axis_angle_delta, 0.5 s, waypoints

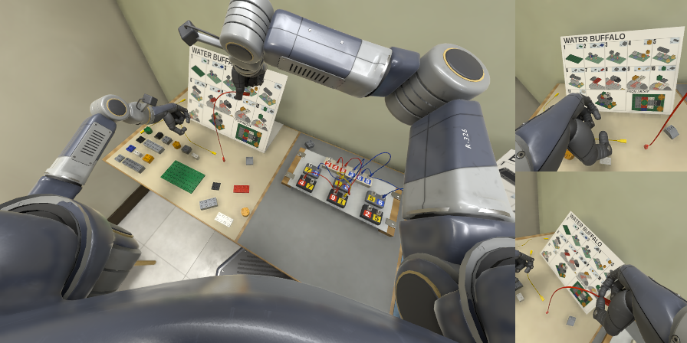R 524 94 340, 0 15 -99, 100 -4 0, 0, tips 18 37 106, 20 52 108, 6 45 63, -10 43 56, -22 42 51. L 549 311 166, 0 -50 -86, -100 1 0, 12, tips 18 -28 106, 18 -67 108, 6 -43 74, -10 -40 66, -22 -39 59. Base. Camera 100 8 668, 49 5 -87, 9 -100 0

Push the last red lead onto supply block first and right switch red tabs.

right position: 2.1 -1.2 6.5; rotation: 0.71 -0.10 0.70 2.1; thumb: 0.0 0.4 -0.2; index: 0.1 -0.5 -0.3; middle: 0.0 0.0 0.0; ring: 0.0 -0.1 0.0; little: 0.1 0.0 0.0
left position: 0.1 0.0 -3.0; rotation: 0.99 -0.08 0.09 0.2; gripper: 1.2; thumb: 0.0 0.0 0.0; index: 0.0 0.0 0.0; middle: 0.0 0.0 0.0; ring: 0.0 0.0 0.0; little: 0.0 0.0 -0.1
base: 0.0 0.0 0.0
